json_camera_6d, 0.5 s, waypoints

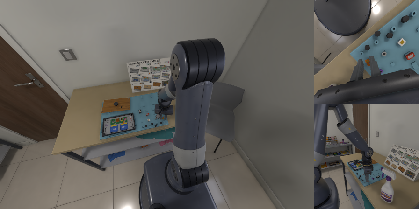R 42 92 751, 0 63 77, -99 -10 8, 19. Base. Camera 676, 0 -63 -77
{"arm": {"position": [0.042, 0.092, 0.751], "rotation": [-0.133, 0.766, -0.629, -0.991, -0.104, 0.083], "gripper": 0.019}, "base": [0.000, 0.000, 0.000]}

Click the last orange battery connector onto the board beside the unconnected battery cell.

{"arm": {"position": [0.042, 0.101, 0.761], "rotation": [-0.136, 0.767, -0.627, -0.991, -0.105, 0.087], "gripper": 0.008}, "base": [0.000, 0.000, 0.000]}
